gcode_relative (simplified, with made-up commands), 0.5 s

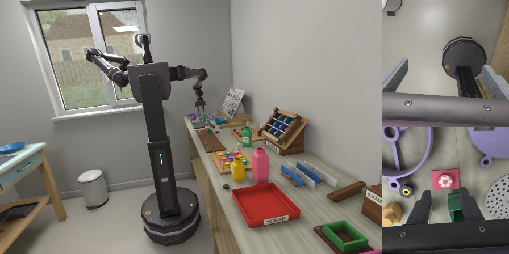R 543 -443 78, -1 0 -100, -5 -100 0, 41. L 444 256 406, 0 0 -100, 0 -100 0, 110. Base. Camera -1469 -110 552, 95 -10 -30, -13 -99 -10

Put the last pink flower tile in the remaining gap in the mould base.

T1 G91 G1 X-0.5 Y0.3 Z-2.9 A-0.3 B-0.3 C-0.1 S41.3
T2 G91 G1 X-0.3 Y0.0 Z0.1
